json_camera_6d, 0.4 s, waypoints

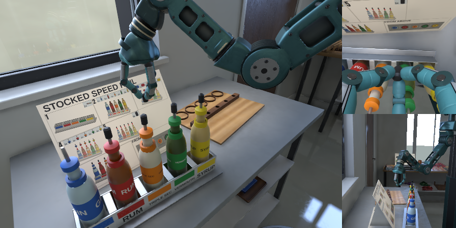R -72 -57 536, 6 85 53, 99 -9 5, 9, tips 0 -15 151, 10 6 150, -10 6 150. Base. Camera 503, -6 -85 -52
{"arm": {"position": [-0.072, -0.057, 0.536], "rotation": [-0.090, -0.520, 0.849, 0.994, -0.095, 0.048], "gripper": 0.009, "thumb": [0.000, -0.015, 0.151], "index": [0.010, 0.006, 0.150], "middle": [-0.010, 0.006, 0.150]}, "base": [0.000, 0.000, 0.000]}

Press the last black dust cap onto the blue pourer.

{"arm": {"position": [-0.133, -0.035, 0.455], "rotation": [-0.244, -0.497, 0.833, 0.969, -0.168, 0.184], "gripper": 0.000, "thumb": [0.000, -0.003, 0.144], "index": [-0.005, -0.003, 0.140], "middle": [0.004, -0.004, 0.141]}, "base": [0.000, 0.000, 0.000]}
